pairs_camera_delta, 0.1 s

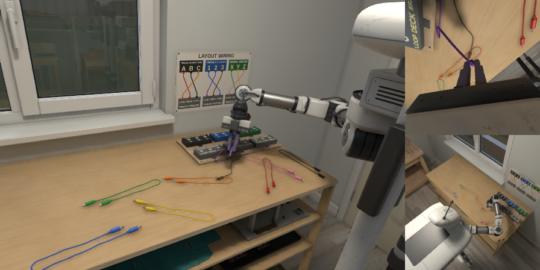R 120 52 1101, -18 97 13, 92 22 -32, 11. Base. Camera 616, 7 -91 -41

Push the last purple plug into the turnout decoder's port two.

position x=+0 y=-37 z=+49 rotation rx=+8.3 ry=+2.9 rz=-2.5 grip=-11 | base forward=+0 left=+0 turn_left=+0.0
